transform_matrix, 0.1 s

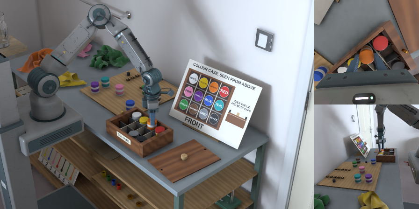R 423 -309 871, 0 0 -100, -56 -83 0, 43. Base. Camera -776 -1735 2108, 56 64 -53, 76 -65 0
matrix: 0.832 -0.555 -0.003 0.423 -0.555 -0.832 0.002 -0.309 -0.004 0.000 -1.000 0.871; gripper: 0.043
base: 0.000 0.000 0.000

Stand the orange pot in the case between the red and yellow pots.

matrix: 0.832 -0.555 -0.002 0.423 -0.555 -0.832 0.001 -0.309 -0.002 0.000 -1.000 0.854; gripper: 0.037
